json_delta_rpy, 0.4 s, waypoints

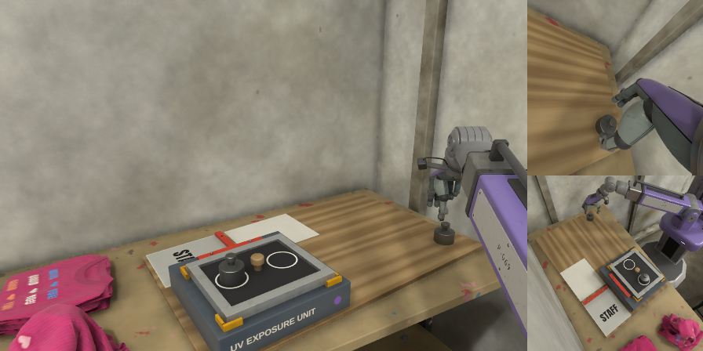R 511 -426 113, 0 0 -100, 71 -70 0, 63, tips 15 9 122, 23 87 123, 6 86 123, -8 32 78, -18 33 70. Base. Camera 24 438 531, 78 -54 -33, -58 -81 -4

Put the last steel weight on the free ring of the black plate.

{"arm": {"position": {"x": -8.4, "y": -35.8, "z": -22.1}, "rotation": {"roll": -0.4, "pitch": 0.1, "yaw": -0.1}, "thumb": {"thumb_x": 0.1, "thumb_y": 0.0, "thumb_z": 0.0}, "index": {"index_x": -0.1, "index_y": 0.0, "index_z": 0.1}, "middle": {"middle_x": 0.0, "middle_y": 0.2, "middle_z": 0.0}, "ring": {"ring_x": -0.2, "ring_y": -0.5, "ring_z": -0.4}, "little": {"little_x": 0.2, "little_y": 0.2, "little_z": 0.5}}}
